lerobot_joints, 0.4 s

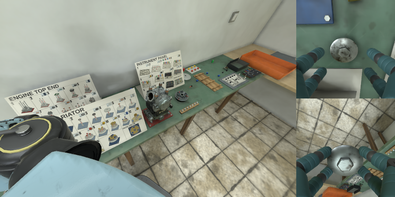R joints -19 91 37 127 89 -87 -51, 420 -343 1140, 34 0 -94, 1 100 1, 40, tips 19 -28 130, 19 27 130, -19 28 130, -19 -29 130. L joints 78 135 -127 103 93 -43 -159, 52 580 838, 3 -4 -100, 52 86 -2, 64, tips 18 40 131, 19 -40 131, -19 -40 131, -19 40 131. Torso joints 770. Base. Head 31 49. Camera 117 41 1468, 56 34 -75, 52 -85 0
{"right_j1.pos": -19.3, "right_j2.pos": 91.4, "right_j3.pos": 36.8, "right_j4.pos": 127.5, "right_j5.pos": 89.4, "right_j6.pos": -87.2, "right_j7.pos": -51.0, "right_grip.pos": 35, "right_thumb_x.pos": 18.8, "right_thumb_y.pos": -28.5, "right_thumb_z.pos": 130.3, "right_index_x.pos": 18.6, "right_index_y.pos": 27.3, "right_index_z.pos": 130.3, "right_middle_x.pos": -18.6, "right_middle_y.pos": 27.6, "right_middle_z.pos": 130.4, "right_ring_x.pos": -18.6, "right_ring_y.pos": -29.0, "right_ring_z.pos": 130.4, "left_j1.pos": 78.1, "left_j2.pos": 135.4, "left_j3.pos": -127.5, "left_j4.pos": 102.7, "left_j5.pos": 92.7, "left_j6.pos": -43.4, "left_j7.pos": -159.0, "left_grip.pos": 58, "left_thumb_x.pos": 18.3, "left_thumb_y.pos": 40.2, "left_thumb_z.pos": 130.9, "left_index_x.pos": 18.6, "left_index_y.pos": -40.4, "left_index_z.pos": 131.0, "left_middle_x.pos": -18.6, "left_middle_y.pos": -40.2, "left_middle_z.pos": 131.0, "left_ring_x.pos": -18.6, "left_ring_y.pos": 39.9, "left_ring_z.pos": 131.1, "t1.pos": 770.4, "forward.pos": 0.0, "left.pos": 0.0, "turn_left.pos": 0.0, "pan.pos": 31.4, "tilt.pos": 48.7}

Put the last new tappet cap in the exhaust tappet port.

{"right_j1.pos": -19.3, "right_j2.pos": 91.4, "right_j3.pos": 36.8, "right_j4.pos": 127.5, "right_j5.pos": 89.4, "right_j6.pos": -87.3, "right_j7.pos": -51.0, "right_grip.pos": 22, "right_thumb_x.pos": 17.5, "right_thumb_y.pos": -6.8, "right_thumb_z.pos": 124.1, "right_index_x.pos": 24.6, "right_index_y.pos": -8.7, "right_index_z.pos": 113.3, "right_middle_x.pos": -12.6, "right_middle_y.pos": -9.2, "right_middle_z.pos": 113.0, "right_ring_x.pos": -12.6, "right_ring_y.pos": 9.1, "right_ring_z.pos": 112.4, "left_j1.pos": 82.7, "left_j2.pos": 131.8, "left_j3.pos": -135.8, "left_j4.pos": 98.1, "left_j5.pos": 91.8, "left_j6.pos": -38.0, "left_j7.pos": -159.1, "left_grip.pos": 57, "left_thumb_x.pos": 18.3, "left_thumb_y.pos": 40.3, "left_thumb_z.pos": 130.9, "left_index_x.pos": 18.6, "left_index_y.pos": -40.2, "left_index_z.pos": 131.0, "left_middle_x.pos": -18.6, "left_middle_y.pos": -40.7, "left_middle_z.pos": 131.2, "left_ring_x.pos": -18.6, "left_ring_y.pos": 40.5, "left_ring_z.pos": 131.1, "t1.pos": 770.4, "forward.pos": 0.0, "left.pos": 0.0, "turn_left.pos": 0.0, "pan.pos": 31.4, "tilt.pos": 48.7}
